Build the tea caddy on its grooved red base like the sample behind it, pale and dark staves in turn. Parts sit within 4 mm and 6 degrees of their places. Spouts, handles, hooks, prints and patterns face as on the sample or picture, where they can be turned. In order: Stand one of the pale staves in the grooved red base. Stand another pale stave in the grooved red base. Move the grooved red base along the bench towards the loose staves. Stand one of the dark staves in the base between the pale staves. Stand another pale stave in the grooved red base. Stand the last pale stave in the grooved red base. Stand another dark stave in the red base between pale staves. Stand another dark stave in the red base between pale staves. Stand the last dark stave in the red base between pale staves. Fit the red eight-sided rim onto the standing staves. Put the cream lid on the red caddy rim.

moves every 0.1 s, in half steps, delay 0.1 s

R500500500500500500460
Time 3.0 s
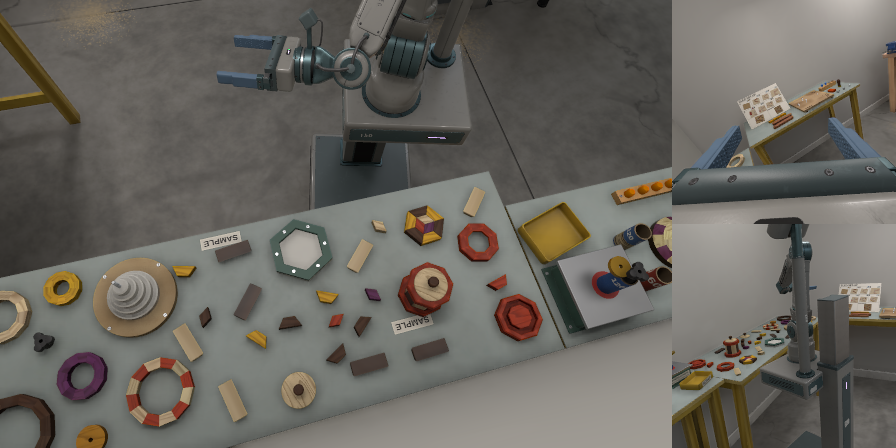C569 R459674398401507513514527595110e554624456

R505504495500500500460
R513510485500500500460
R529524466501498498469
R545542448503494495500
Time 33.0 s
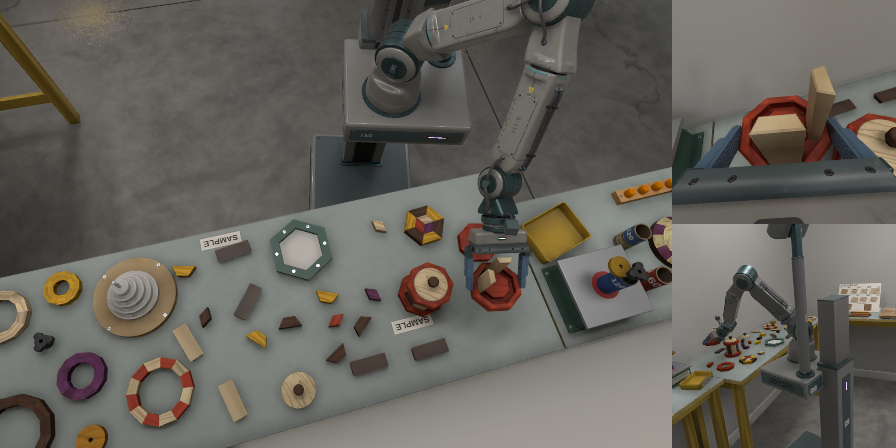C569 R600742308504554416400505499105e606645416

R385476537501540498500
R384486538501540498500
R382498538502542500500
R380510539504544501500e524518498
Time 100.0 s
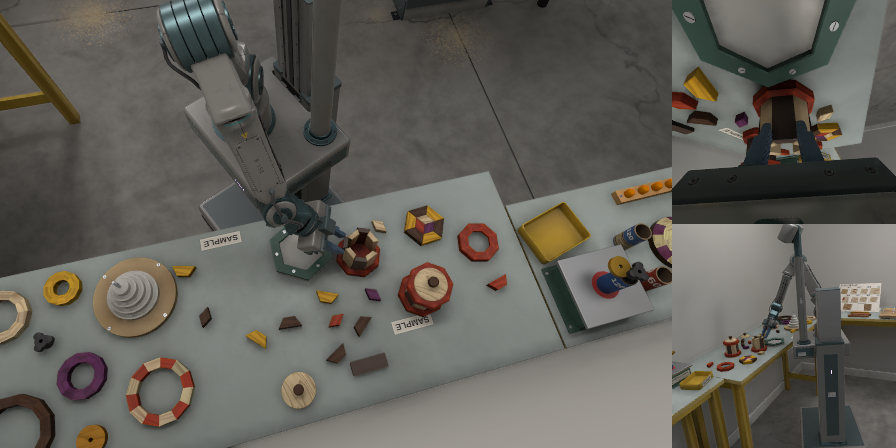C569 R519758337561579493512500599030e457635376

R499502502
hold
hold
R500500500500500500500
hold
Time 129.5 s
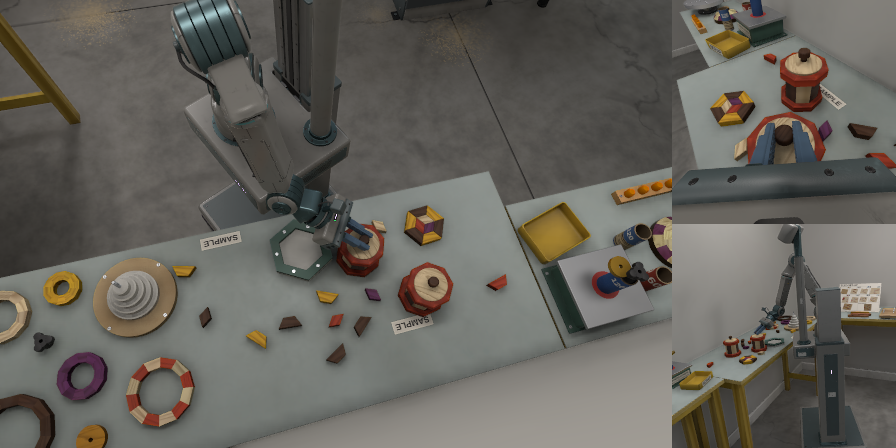C569 R533748334580555475472498404020e462636376

R499504502
R499502502
hold
hold
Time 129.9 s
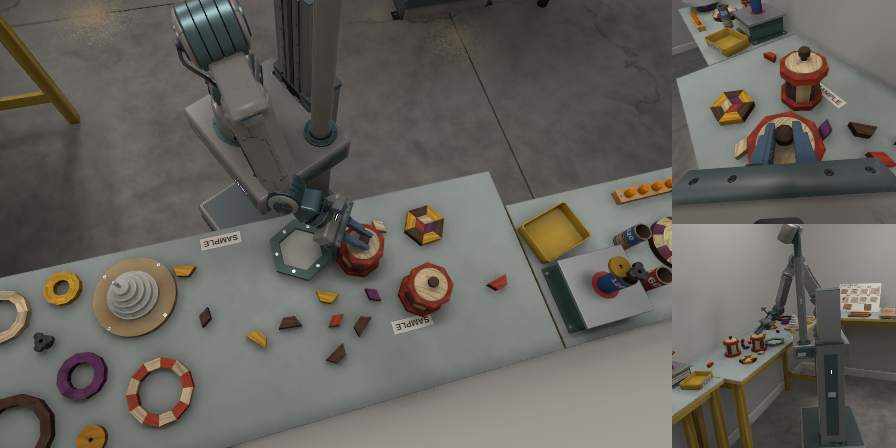C569 R533748334579557475471498404020e462635377

R499502502502500501540
hold
hold
hold
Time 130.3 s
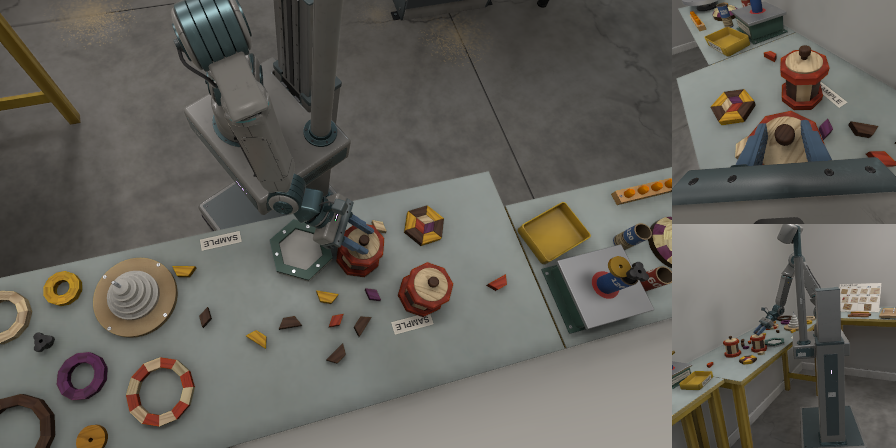C569 R533748334579557476472499404056e462635377

R498496499
R492486500
R482470504
R463448513
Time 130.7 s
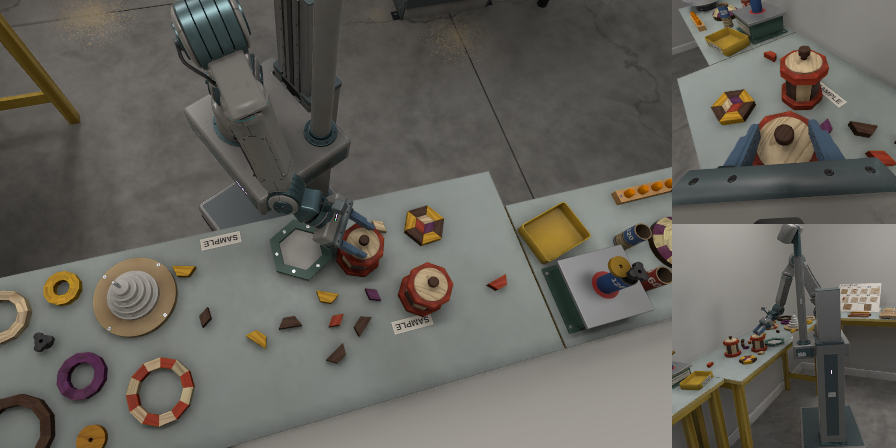C569 R533747334579557476472499404060e461634378

R445432518
R438430521
R443438518
R459456514
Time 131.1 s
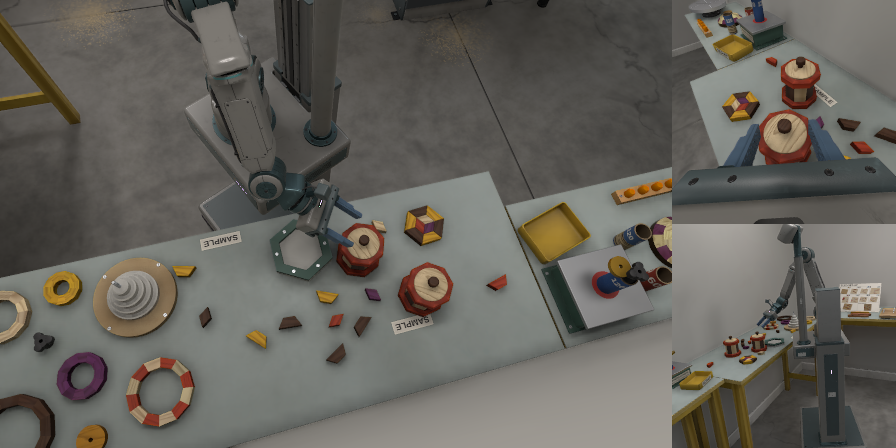C569 R523735337579557476471499404060e457627395

R473474509
R487488503
hold
R502500501
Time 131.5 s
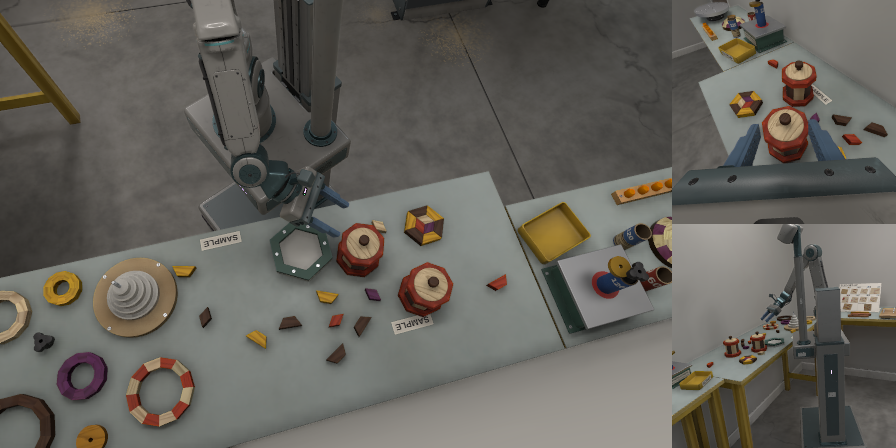C569 R516728339579557476471499404060e457625406

hold
hold
hold
hold
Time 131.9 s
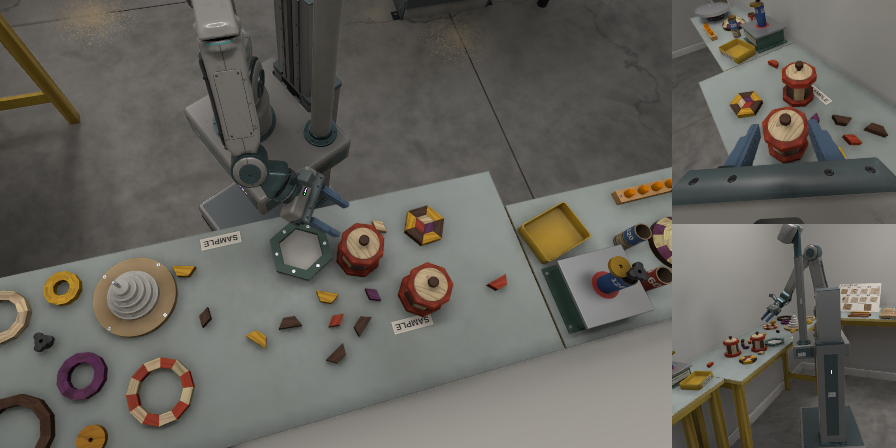C569 R517728339579557476471499404060e457625406

hold
hold
hold
hold
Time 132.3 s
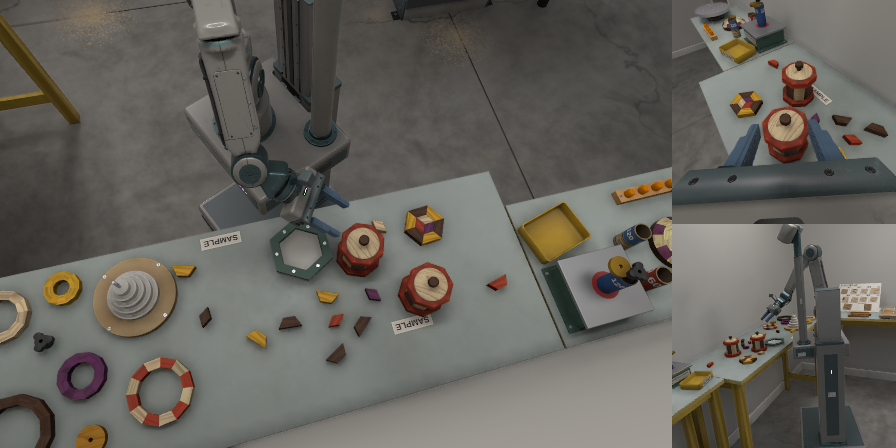C569 R517728339579557476471499404060e457625406

hold
hold
hold
hold
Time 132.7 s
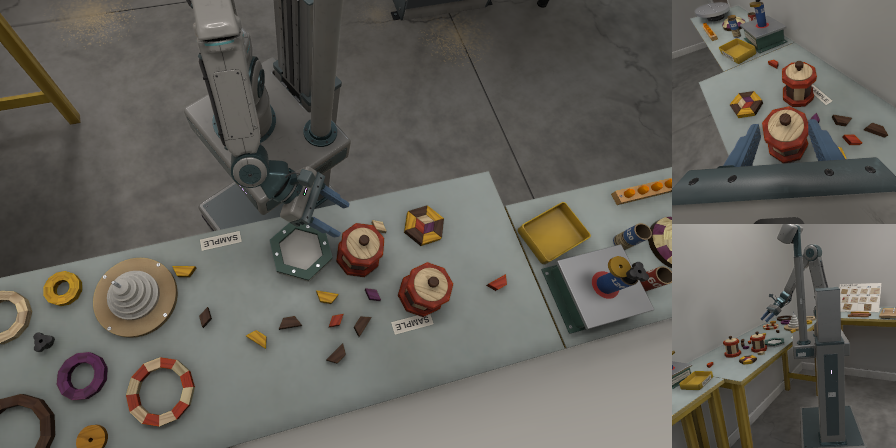C569 R517728339579557476471499404060e457625406

done
